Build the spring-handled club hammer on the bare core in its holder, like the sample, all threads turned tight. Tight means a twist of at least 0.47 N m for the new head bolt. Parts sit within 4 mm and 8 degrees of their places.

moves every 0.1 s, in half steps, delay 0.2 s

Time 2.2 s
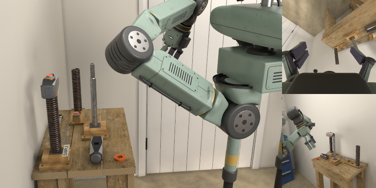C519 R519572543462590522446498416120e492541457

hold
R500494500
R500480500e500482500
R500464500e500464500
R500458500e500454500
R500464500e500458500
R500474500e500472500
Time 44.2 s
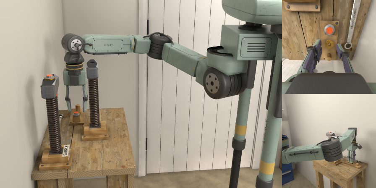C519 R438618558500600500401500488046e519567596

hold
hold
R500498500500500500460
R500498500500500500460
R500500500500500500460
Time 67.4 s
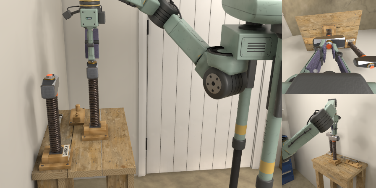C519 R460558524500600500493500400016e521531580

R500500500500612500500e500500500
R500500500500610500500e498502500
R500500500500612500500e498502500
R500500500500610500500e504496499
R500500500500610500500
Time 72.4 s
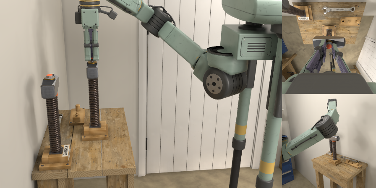C519 R460558524500600500489500599017e515540581

hold
hold
R500500500500544500500
R500500500500590500500
R500500500500610500500e534454495
R500500500500610500500
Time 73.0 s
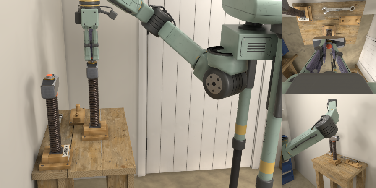C519 R460558524500600500500500600016e516539581

R500500500500610500500e515480495
R500500500500612500500e500498498
R500500500500614500500e496502499
R500500500500610500500e498502500
R500500500500612500500e498502500
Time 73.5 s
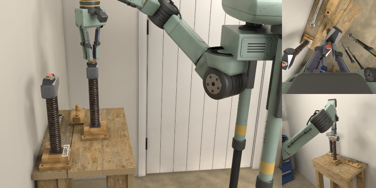C519 R460559524500600500584500554016e521531580

R500500500500612500500e502496498
R500500500500612500500e500498500
R500500500500612500500e496506501
R500500500500612500500e500500500
R500500500500612500500e500502500
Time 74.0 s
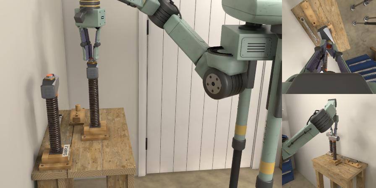C519 R460559524500600500591500458016e521531580

R500500500500612500500e502496500
R500500500500610500500e502498500
R500500500500612500500e502498500
R500500500500610500500e500502500
R500500500500610500500e498502500
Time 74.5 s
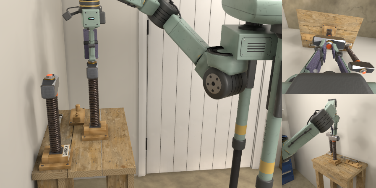C519 R460559524500600500512500401016e521531580

R500500500500610500500e498502500
R500500500500610500500e504496499
R500500500500612500500e502500502
R500500500500610500500e497506503
R500500500500610500500e500500500
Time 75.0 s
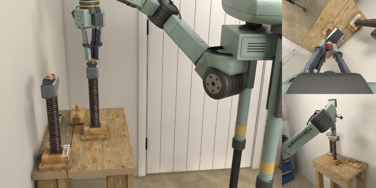C519 R460559524500600500423500436016e521531580

R500500500500610500500
R500500500500604500500e519476494
R500500500500568500500
R500500500500528500500
hold
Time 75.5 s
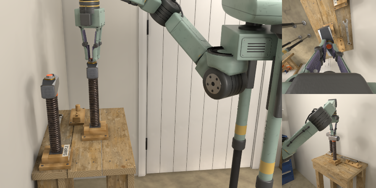C519 R460559524500600500404500528016e524528580

hold
R500500500500500500511
hold
hold
hold
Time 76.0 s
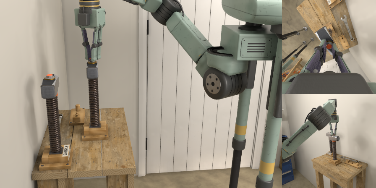C519 R460559524500600500408500540018e524528579

R500500500500492500500
R500500500500454500500e481524506
R500500500500412500500
R500502500500388500500
R500500500500386500500
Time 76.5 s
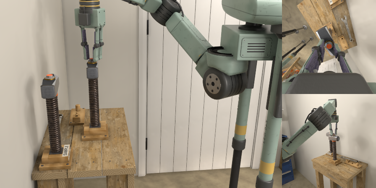C519 R460559524500600500404500528028e523530580

R500500500500384500500
R500500500500386500500e482522500
R500502500500386500500e494506499
R500500500500386500500e500500500
R500500500500384500500e500500500
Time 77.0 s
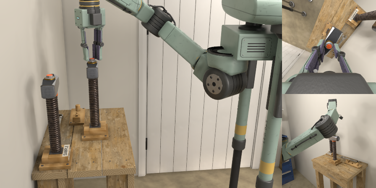C519 R460559524500600500427500432028e515539581

R500500500500384500500e500500500
R500500500500386500500e500500500
R500500500500386500500e500500500
R500500500500386500500e502500502
R500500500500386500500e502500502
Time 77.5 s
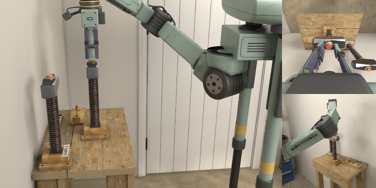C519 R460559524500600500522500402028e515539581

R500500500500386500500e500500500
R500500500500386500500e500500500
R500500500500384500500e500500500
R500500500500386500500e500500500
R500500500500386500500e500500500
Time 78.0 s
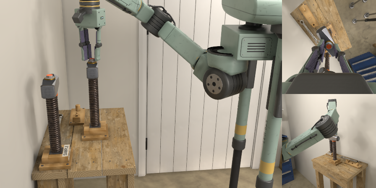C519 R460559524500600500595500470028e515539581

R500500500500384500500e500500500
R500500500500384500500e500500500
R500500500500384500500e500500500
R500500500500384498500e500500500
R500500500500388498500e500500500
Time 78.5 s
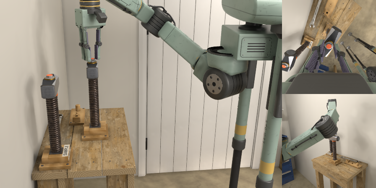C519 R460559524500600500574500567028e515540581

R500500500500408500500e500500500
R500500500500430500500e500500500
R500500500500460500500
hold
hold
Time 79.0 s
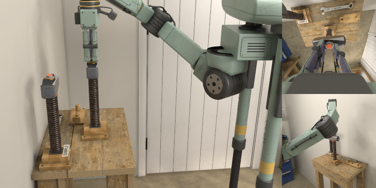C519 R460559524500600500495500600028e515540581

R500500500500500500473
hold
hold
hold
hold
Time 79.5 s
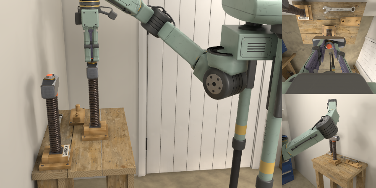C519 R460559524500600500488500599024e515540581

hold
hold
hold
R500500500500546500500
R500500500500590500500e528462498
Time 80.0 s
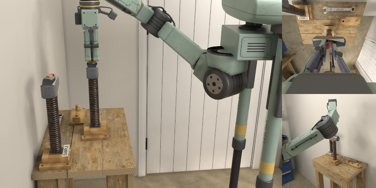C519 R460559524500600500488500599016e515540581

R500500500500610500500
R500500500500610500500
R500500500500612500500e516480497
R500500500500612500500e502498500
R500500500500612500500e502498500
